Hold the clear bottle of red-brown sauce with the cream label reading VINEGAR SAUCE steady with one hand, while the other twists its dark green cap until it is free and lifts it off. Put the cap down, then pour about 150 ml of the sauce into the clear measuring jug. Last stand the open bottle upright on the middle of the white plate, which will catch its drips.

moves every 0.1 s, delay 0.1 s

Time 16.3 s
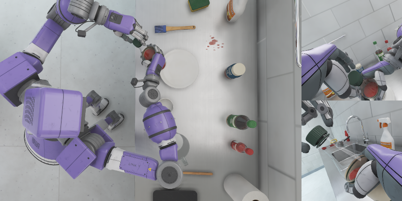C588 R489730311458560568575481563016t515528622i521564623m505555623r488562619e509698191 L480701313544586473415549516045t515483624i524423626m506424625r490460566e396730350

hold
Lt500497500i500503500m500502500
Lt500495500i500505500m500504500
Lm500505500
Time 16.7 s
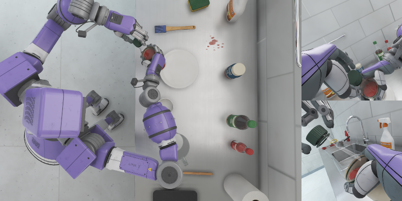C588 R489730311458560568575481563016t516528622i521564623m505555623r488562619e509698191 L480701313544586474415549516043t515482624i524424625m506424625r490460566e397730350

Lt500496500i500505500m500504500
Lt500496500i500505500m500504500
Li500505500m500504500
Lt500496500i500505500m500504500
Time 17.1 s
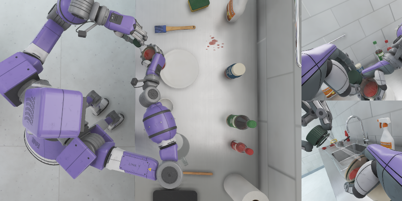C588 R489730311458560568575481563016t516528622i521564623m505555623r488562619e509698191 L480701313544586474415549516032t515477624i524431625m506430625r490460566e397730350

Lt500501500i500501500m500504500
Lm500505500
Lt500492498i499505499m500503499r500500499
Lt502475493i499512497m500508496r500500497
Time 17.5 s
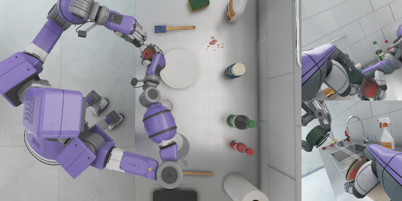C588 R489730311458560568575481563016t516528622i521564623m505555623r488562619e509698191 L480701313544586474415549516029t515477624i524432625m506434625r490460566e397730350

Lt502473492i498513497m500509496
Lt503472491i498514496m499511495r500500497
Lt503472490i498516495m499512495r500500497
Rt503528490r500495498
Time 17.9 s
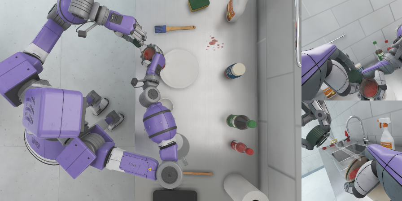C588 R489730311458560568575481563016t516528622i521564623m505555623r488562619e509698191 L480701313544586474415549516026t515474624i524433626m506434625r490460563e397730350

Lr500500497
Li497516495r500500497
L500500500500499500500
L500500500499498501500t504473491r500499497
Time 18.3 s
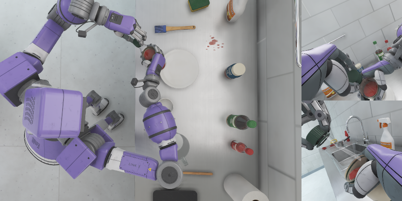C588 R489730311458559568575481563016t516528622i521564623m505555623r488561619e509698191 L480701313544586474415549516025t514473624i524433626m506434624r490460559e396730350

L500500500499497501500
L500500500498495501500
L500500500497494502500t505469488i498518494m500514495r500499499
L500500500496493502500t506465486i497520493m500516494
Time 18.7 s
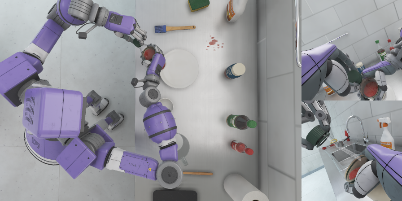C588 R489730311457560568575481563016t516528622i521564623m505555623r488561619e509698191 L480701313545586474413549510025t513474624i524433626m506434624r490459557e396730350

L500499500496492502500t508462483i497522492m500517492r500499499
L499500500495490503500m499518492r500499499
L499500500495489503500t510462483
L499500500495489503500
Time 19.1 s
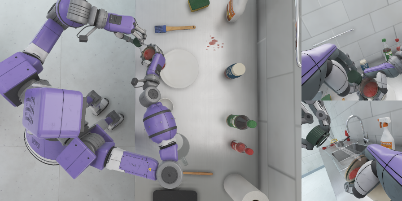C588 R489730311457560568575482563016t516528622i521564623m505554623r488561619e509698191 L480701313544586474411545497024t512473624i525434625m506434625r490457556e397729350

L500500500494489503500
L500500500494489504500t512462483
L500500500493488504500
L500500500493486504500t516461482
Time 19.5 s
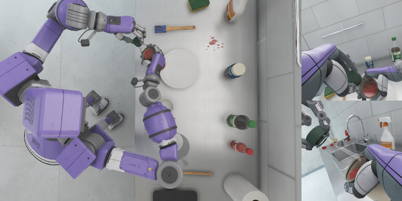C588 R488730312457560568575482564016t516528622i521564623m505554623r488561619e509698191 L480701313545586474411540480023t508473623i525436625m505434625r490457556e397728350

Rt502528491 L499500500492484505500
R500499499501501499500 L499500500491482506500e513491496
L499500500489479507500t520461482m500519491
R501499499 L499500499487475508500e511475500
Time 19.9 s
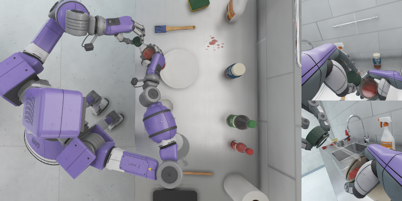C588 R488730312457560568575482564016t515528622i521564623m505554623r488561619e509698191 L480701313545585474415531456023t506473623i525437625m505433625r490457556e401725349

L499499499484470510500t521461481e506460504
L499499499482465511500e506449503
L499499499480461512500t507462482i495524490m499516492e507443499
L500500499479459512500t501463483m500514493e509442493
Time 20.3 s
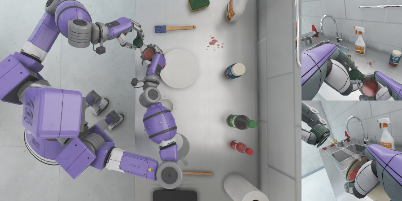C588 R489730311458559569575481563016t515528622i521564623m505554623r488562619e509698191 L479701313544586474441506419023t525473623i525432626m506437624r490457556e404711350

L500499498478457513500e508439488
Re500499502 L500499498476455514500t497463484i497525491m500512495e506440483
L500498498476454513500e506445479
L500499499476454513500t496463483m500513494e504450477
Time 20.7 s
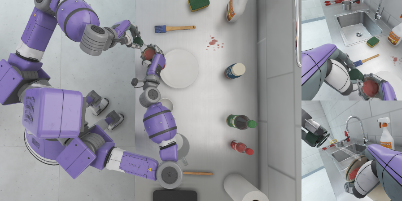C588 R489730311457559569576481563016t515528622i521564623m505554623r488561619e509698191 L479701312544586474500471404023t524473624i524432625m505437624r490457556e407687346

L500499499476453514500e503453474
L501499499477456513500e504461474
L501499499479461511500e503472478
L500498499487476507500
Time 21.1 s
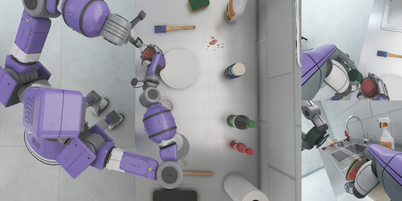C588 R489730311458559568575481563016t515528622i521564623m505554623r488561619e509698191 L479701312544586474561450439024t518473624i525432626m506435624r490457556e408668336

hold
L500500499499499500500
L500500500t502464484i496524491m500517493
Lt501472490i497519494m500513495
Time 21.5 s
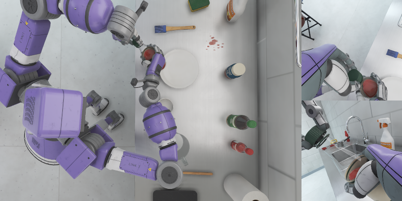C588 R489730311458559569575481563016t515528622i521564623m505554623r488561619e509698191 L479700312544586474572449453024t518472624i525432626m506435625r490457556e409665332

Lt500490498i499506499m500504499
Lt500501500i500499500m500499500
Li500498500
Lt501501500i500498500m500498500
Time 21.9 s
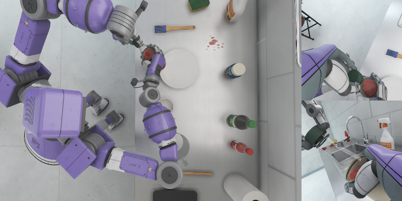C588 R489730311458559569575481563016t515528622i521564623m505554623r488561619e509698191 L479700312544586474571448452028t517475624i525430626m506433625r490457556e409665333

Lt501501500i500498500m500498500
Lt500506500i499495500m500494500r500501502
Lt498508500i499492500m500490500r500501505
Lt498506500i499495499m500493500r500503506
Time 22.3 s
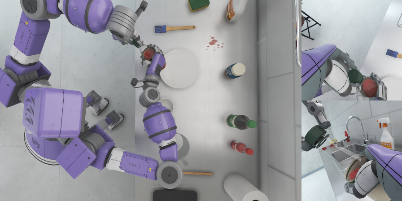C588 R489730311458559569575481563016t515528622i521564623m505554623r488561619e509698191 L479700312544586474571448452038t517479624i525425626m506427625r490458558e409665333

Li499499499m500497500r500502506
L500500500502503499500t499500500r500501505
L499500500509516495500i500501500r500500504e491494503
L499500500517532491500
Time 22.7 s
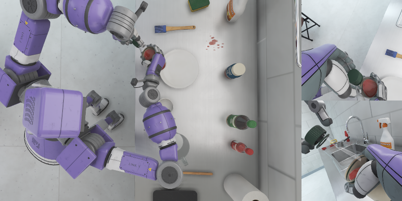C588 R489730311458559569575481563016t515528622i521564623m505554623r488561619e509698191 L480701312545586474569449449043t516482624i524424625m506424625r490460564e409665333

L498500501522543487500
Rt504529490 L499501501524546486500t499500500
L499500502525548485500
L500500501525548486500e466509522
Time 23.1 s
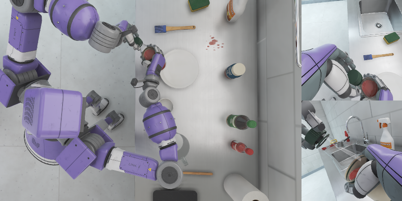C588 R489730311458559569575481563016t515528622i521564623m505554623r488561619e509698191 L479701312545586474515464408043t515482624i524424625m506424625r490460566e400664338

L500500501525548486500
L500500501526549486500
L500500501525548486500
L500500501524548486500e463530522
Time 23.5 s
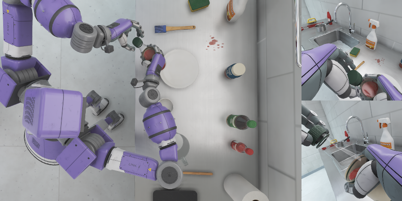C588 R489730311458559569575481563016t515528622i521564623m505554623r488561619e509698191 L479701313544586474447502416043t515482624i524424625m506424625r490460566e387670348

L501500501524548486500
L501500502523547486500
L501501502521542487500
L501500502518536488500
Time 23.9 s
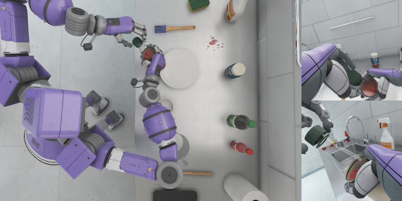C588 R489730311458559569575481563016t515528622i521564623m505554623r488561619e509698191 L479701313543586474411537474043t515482624i524424625m506424625r490460566e373682355

L502499501516532490500
L502499501511522493500
L501499501505510497500
L500500500
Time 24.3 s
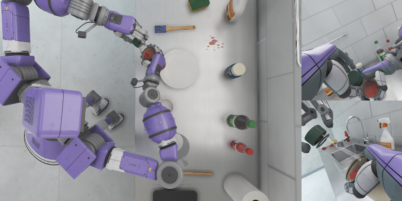C588 R489730311458559569575481563016t515528622i521564623m505554623r488561619e509698191 L480701313544586474414549516043t515482624i524424625m506424625r490460566e371690358

L500500499500500500500t500499500i500501500m501501500
Lt500496500i500504500m501505500
hold
Lt500496500i500504500m500505500
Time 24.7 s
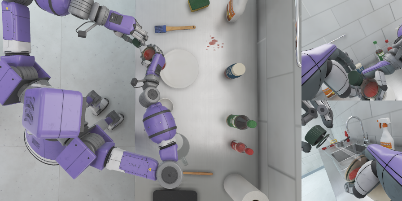C588 R489730311458559569575481563016t515528622i521564623m505554623r488561619e509698191 L480701313544586474414549516039t515480624i524427625m507427625r490460566e371690358

L499500500t500496500i500504500m500505500
Li500504500m500505500
Lt500496500i500504500m500505500
Lt500501500i500504500m500505500
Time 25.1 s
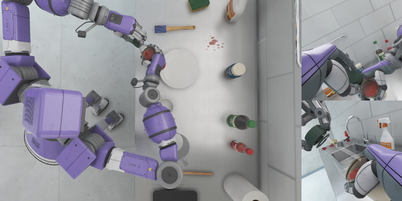C588 R489730311458559569575481563016t515528622i521564623m505554623r488561619e509698191 L480701313544586474414549516030t515477624i524431625m507432625r490460566e371690358

Li500504500m499500500
Lt501493499i499502500m500503499
L500500500t501482496i499504499m499506498r500500498
Lt502478495i499507498m500509497r500500497
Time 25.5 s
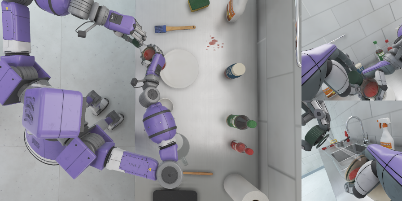C588 R489730311458559569575481563016t515528622i521564623m505554623r488561619e509698191 L480701313544586474414549516029t515477624i524433625m506434625r490460566e371690358

hold
L500500500497494502500t502480494i499511497m500511496r500500497
L500500500493486504500t502480494i498511497r500500497
L499500499488477507500t502479494
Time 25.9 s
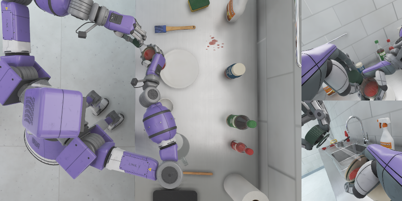C588 R489730311458559569575481563016t515528622i521564623m505554623r488561619e509698191 L480701313544586474412547507026t514474624i524433625m506435625r490460561e371689357

L498500499484469509500r500500497
L499500499480462511500t503477493i498511496m499512495
L499500500477456513500r500499497
Rt505528490i500487496 L499500499475452514500i498511497
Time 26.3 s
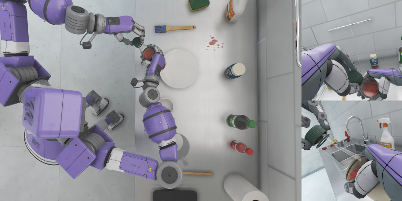C588 R489730311458559569575481563016t515528622i521564623m505554623r488561619e509698191 L480701313544586474414532460025t514474624i524433625m506435625r490460559e372683356

L499500498475451515500e536467480
L499499498475451515500t504477493m500511496r500499499
Rt504528491i499489498 L499499498475451515500
L499500498475451515500e536476474
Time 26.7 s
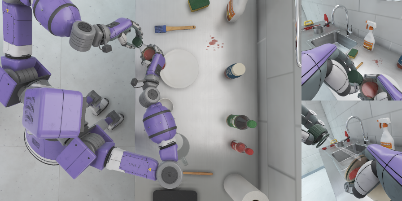C588 R489730311458559569575481563015t516528622i521563622m505554623r488561619e509698191 L479700313545585474467488406025t514474624i524433625m506435625r490458557e389669346

R500500501499500500500 L499499498475451515500t504478493r500499499
L499499498474451515500
R500500500 L500499498475452515500
L500498499476454514500
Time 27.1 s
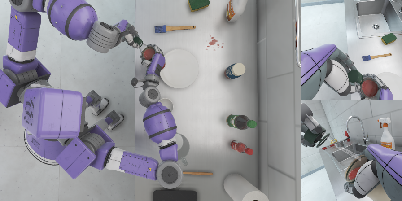C588 R489730311458559568575481563016t516528622i521564623m505554623r488561619e509698191 L479700312545586474538455419025t516474624i524432626m506435625r490457556e402664337

L500498499478458513500t501478493i499513496
L499498500485471509500
L499497500
L498497500499498500500
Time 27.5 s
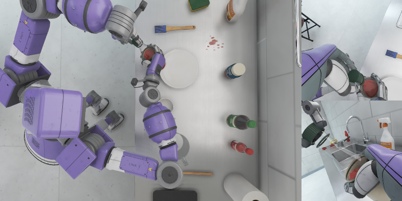C588 R489730312458559568575481563016t516528622i521564623m505554623r488561619e509698191 L479699312544586474571449452025t516474624i524433625m506435625r490457556e408665333

hold
hold
hold
L497493502
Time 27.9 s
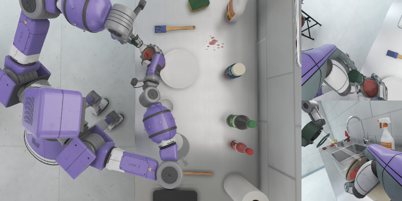C588 R489730311458559568575481563016t516528622i521564623m505554623r488561619e509698191 L479699312545586474571448452025t516474624i525433625m506435625r490457556e408665333

L492486504t500478494
L489479504501502500500e491489497
L490477502502505500500e492488495
L495482492503510501500e498489491
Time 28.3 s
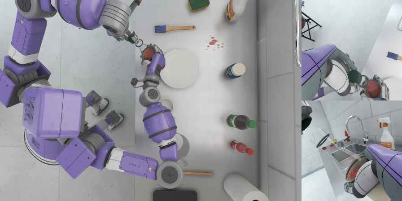C588 R489730312458559568575481563016t516528622i521564623m505554623r488561619e509698191 L475693314544586474570449451025t514474624i524433625m506435625r490457556e406662333

Rt502528491 L502491483505515501500e502488487
L506498477506518501500t503477493e504487484
R501499499 L507499476506519500500e506490485
R504496500501500501500 L507501477506519500500
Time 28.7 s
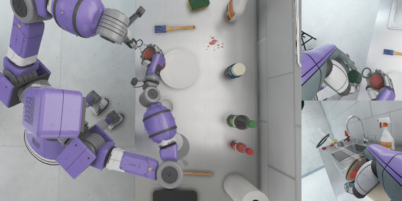C588 R489730311458559568575481563016t515528622i521564623m505554623r488561619e509698191 L476689305536588471556454431025t514474624i524433625m506435625r490457556e407656326

R510492500504500502500 L507504478506519500500
R521484500508500505500 L508506479506519500500
R531478500511500509500 L508510480506519500500
R537472500513500511500 L507515482507519500500
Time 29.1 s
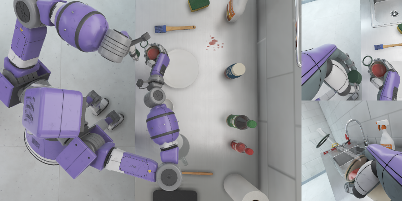C588 R494726312455551573576481562016t515528622i521564623m505554623r488561619e508699189 L478691298529591470537460416025t514474624i524433625m506435625r490457556e410656323

R539471500514500511500 L506519485506519500500t504477493
R540471498515500511500 L505523488506518500500
R541472494515501511500 L505526490506518500500
R541473486515503511500 L505529490506519501500
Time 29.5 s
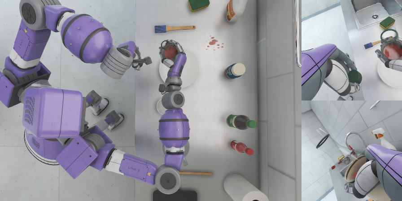C588 R510713311448527581579481558016t515528622i521564623m505554623r488561619e507702185 L481700292521594472514469406025t515474624i524433625m506435625r490457556e413658323

R540475479515504511500 L505531491506519501500
R538479470514505509500 L505532491506519500500
R535482464513506507500 L505533491506519500500e506509502
R531486458512508506500 L505532491506519500500
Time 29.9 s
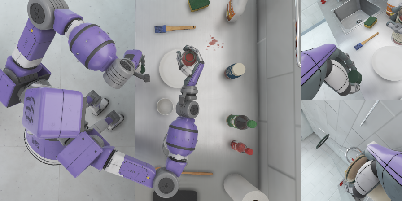C588 R528702300451501587586481548016t515528622i521564623m505554623r488561619e504709177 L483714288512596476484478404025t515475624i524433625m506435625r490457556e416664324

R528490455510509505500 L505532491507519500500
R524494453508508503500 L505531491507519500500e511517503
R521497452507508501500 L504532491506519501500
R519502451505507499500 L504531491506518500500
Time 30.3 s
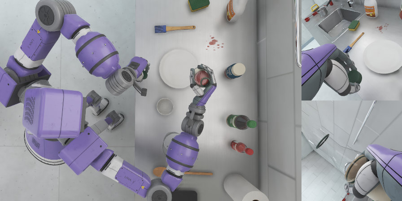C588 R538699283461488591591480536016t515528622i521564623m505554623r488561619e499710168 L484726285506598482461486409025t515475624i524433625m506435625r490457556e419668325

R517507452502506498500 L504531491506518500500
R517512451499505497500 L505532490506519500500
R514515454497504495500 L505533490506519501500
R512517458496503493500 L505534491506519500500e511524502
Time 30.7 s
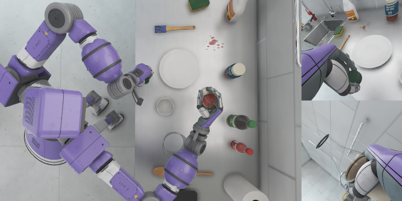C588 R545702263469487594593476527016t515528622i521564623m505554623r488561619e490706158 L486739281502599490439493421025t515475624i524433625m506435625r490457556e423674325

R509519460495503492500 L504538491506519500500e513537505
R508521462493502492500e494495494 L504541492505517500500e512550508
R507524462491501491500e491491493 L503545493505514500500e511558507
R506525464491501490500 L502543496503508500500e506556506
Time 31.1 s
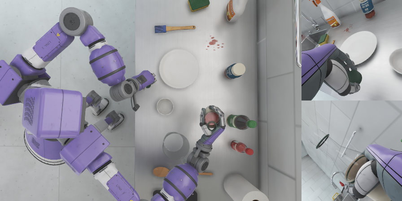C588 R549711246472498596591468526016t515528622i521564623m505554623r488561619e485702153 L488755278500600498420499439025t515475624i524433625m506435625r490457556e428688326

R504528466490501490500 L500541499501504500500e502553504
R504526465489500489500 L500530500e499543503
R503528466488499489500 L499522500e498533501
R504528466488500488500 L500516500e498524500
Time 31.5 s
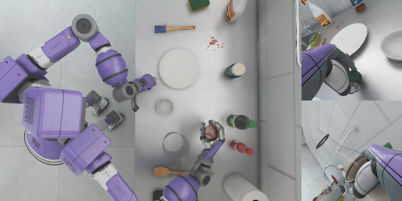C588 R551723231474516595586460531016t515528622i521564623m505554623r488561619e482699151 L488770277500600500417500444025t515475624i524433625m506435625r490457556e430709328

R504527466489500488500 L500513500e498518499
R503528467489500489500t504528491m500496499 L499508500e499511499
R503528468489500489500
R503527469489500490500
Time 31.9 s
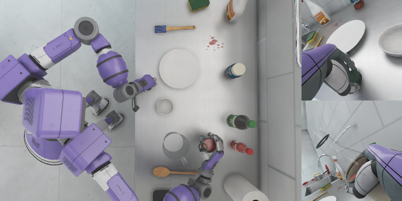C588 R552735217478535591579452538016t515528622i520564623m505554623r488561619e482699151 L488774277500600500417500444025t515474624i524433625m506435625r490457556e429717328

R503523473490500491500i500487496m500496498
R502515482493500494500
R501508490496500496500
hold
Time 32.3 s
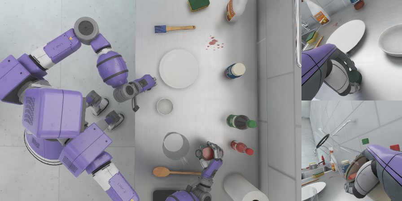C588 R553744207482547586574449543016t515528622i521563622m504554623r488561619e483700151 L488774277500600499417500444025t515474624i524433625m506435625r490457556e429717328

R500501499i500490498
hold
hold
L500500500
